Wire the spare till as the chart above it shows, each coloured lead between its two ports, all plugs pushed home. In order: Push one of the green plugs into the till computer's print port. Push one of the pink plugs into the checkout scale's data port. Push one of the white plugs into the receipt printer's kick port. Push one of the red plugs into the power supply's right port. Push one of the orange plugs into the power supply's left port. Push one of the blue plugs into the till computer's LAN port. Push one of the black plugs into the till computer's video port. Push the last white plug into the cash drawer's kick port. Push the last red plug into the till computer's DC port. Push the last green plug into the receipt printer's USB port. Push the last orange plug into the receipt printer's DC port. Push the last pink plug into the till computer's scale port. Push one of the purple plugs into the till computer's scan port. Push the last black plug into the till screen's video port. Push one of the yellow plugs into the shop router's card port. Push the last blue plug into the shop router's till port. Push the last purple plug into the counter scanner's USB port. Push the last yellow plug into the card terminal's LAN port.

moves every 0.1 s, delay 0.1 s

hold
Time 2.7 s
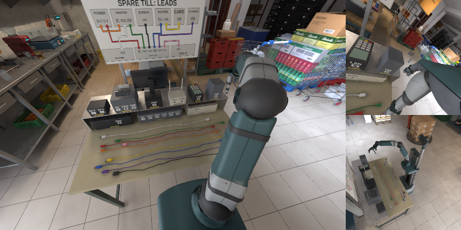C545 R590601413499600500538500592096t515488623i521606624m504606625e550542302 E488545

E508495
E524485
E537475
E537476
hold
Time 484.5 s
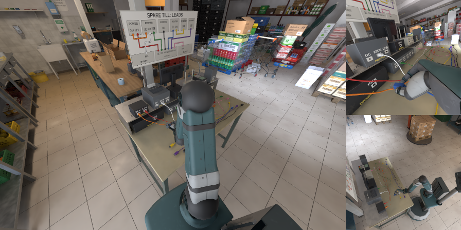C542 R496657395437559551561496579000t516535624i516558625m506539570e517546318 E472542

R543501514500508495500
R544500523500508496500
R543500529500508497500
R542501532500508498500
R542501533500508498500
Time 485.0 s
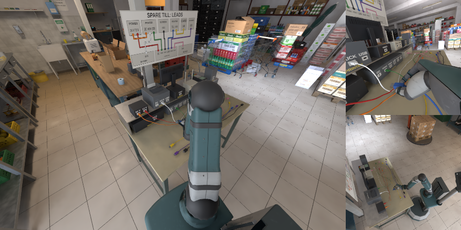C542 R518657406449563559571491570000t516535624i516558625m506539570e524547320 E472542

R542500533500508498500
R542500532500507499500
R542500532500507499500
R542500533500507499500
R541502534500507500500
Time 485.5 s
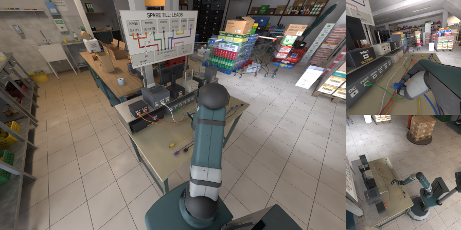C542 R539658423459564565579490560000t516535624i516558625m506539570e532552327 E472542

R538505536501506501500
R533508539501505501500
R525513542501504502500
R517518544501503504500
R507522545501502504500
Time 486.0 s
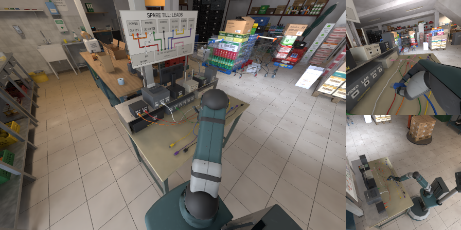C542 R555662444463562569584492553000t516535624i516558625m506539570e539563337 E472542

R499525545501501504500
R492525543501500504500
R487523542502499504500
R484518538501498503500
R483512531501498502500
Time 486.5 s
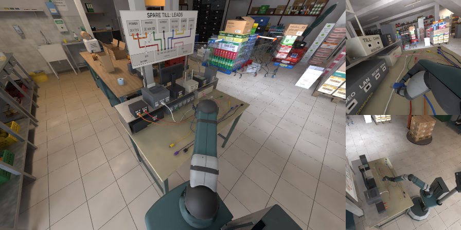C542 R552674468458558570584497554000t516535624i516558625m506539570e539584351 E472542

R484507524501498502500
R486505518
R490503513500499501500
R492502510500499500500
R494501506500499500500
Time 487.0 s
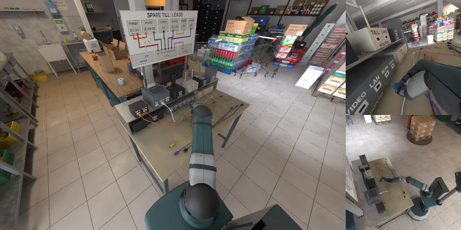C542 R545678478454557568583499556000t516535624i516558625m506539570e536596356 E472542

hold
hold
R500500500
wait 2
R499500501
R494501508499499500500
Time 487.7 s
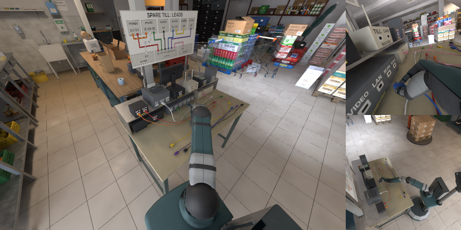C542 R544678480454557568582499557000t516535624i516558625m506539570e536598356 E472542

R488502515498498500500
R487501516499498500500
R490501512
R494500508500499500500
R496499506
